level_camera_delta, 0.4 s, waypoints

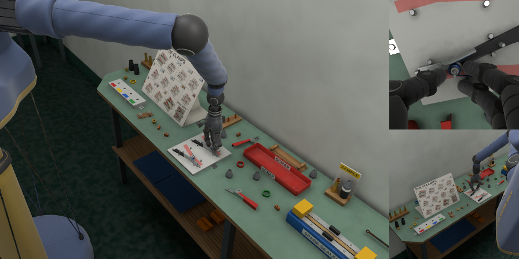R 114 1124 1287, 2 100 -2, -34 3 94, 19, tips 0 -23 177, 15 21 178, -15 16 178. Base. Camera 1163, 2 63 78, 100 -2 0

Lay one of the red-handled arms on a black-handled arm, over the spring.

R500498500500500500502t500500500i500500500m500505501 B500500500
